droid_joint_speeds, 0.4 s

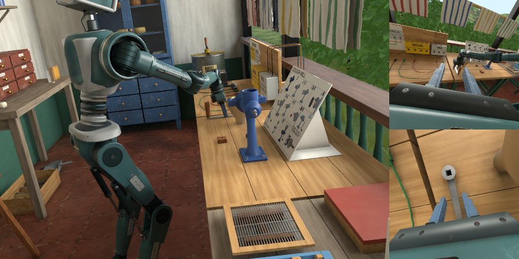R joints 59 7 -63 50 -139 81 73, 605 -106 22, 18 -11 -98, -57 -82 -1, 38. L joints 5 30 45 121 -74 90 -37, 380 328 354, 59 -79 -15, -80 -60 0, 43. Torso joints 439. Base. Camera -529 -1452 560, 54 78 -33, 80 -60 -11

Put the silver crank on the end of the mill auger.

[-0.01, -0.02, -0.01, -0.07, 0.00, -0.05, -0.02, 0.66, 0.00, 0.00, 0.00, 0.00, 0.00, 0.00, 0.00, 0.61, 0.000, 0.000, 0.000, 0.000]
